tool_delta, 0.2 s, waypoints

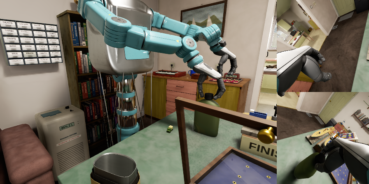R 290 177 596, 0 100 0, 86 0 -50, 35, tips 15 22 124, 21 71 125, 4 72 125. L 455 113 777, 0 100 0, -97 -1 -26, 45, tips 15 -17 125, 22 -77 125, 4 -77 125. Base. Camera 350, -1 25 97, 100 3 0

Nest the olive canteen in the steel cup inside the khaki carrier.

R500500500500500500498t500499500i500498500m500498500 L500500500500500500499t501500500i500500500m500500500 B500500500
